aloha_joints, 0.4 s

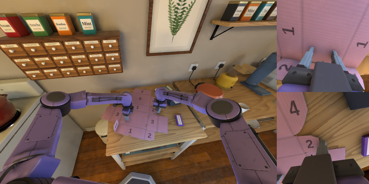R joints 97 9 51 61 -44 -75 70, 597 -96 20, -1 -4 -100, -10 -99 4, 0. L joints 93 33 64 90 -65 -78 -18, 524 145 15, 0 0 -100, -99 10 0, 60. Torso joints 781. Base. Camera 129 10 662, 72 10 -69, 13 -99 0
[1.626, 0.572, 1.119, 1.566, -1.135, -1.361, -0.317, 0.64, 1.693, 0.162, 0.895, 1.064, -0.761, -1.315, 1.219, 0.00, 0.781, 0.000, 0.000, 0.000]

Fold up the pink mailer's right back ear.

[1.612, 0.570, 1.117, 1.554, -1.150, -1.345, -0.323, 0.64, 1.737, 0.164, 0.969, 1.070, -0.709, -1.363, 1.236, 0.00, 0.781, 0.000, 0.000, 0.000]
